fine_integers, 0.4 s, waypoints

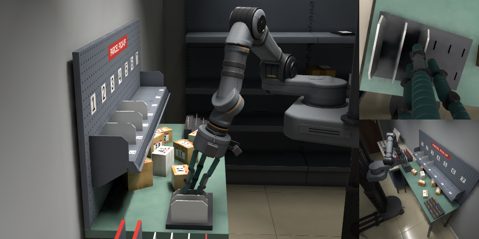R 370 390 87, 32 12 -94, 94 -16 30, 28. Camera -175 1602 706, 42 -86 -29, -90 -43 -1
36964,39026,8697,22555,19476,4998,2819

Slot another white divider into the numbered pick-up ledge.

37431,39298,7260,22569,19496,5066,2820
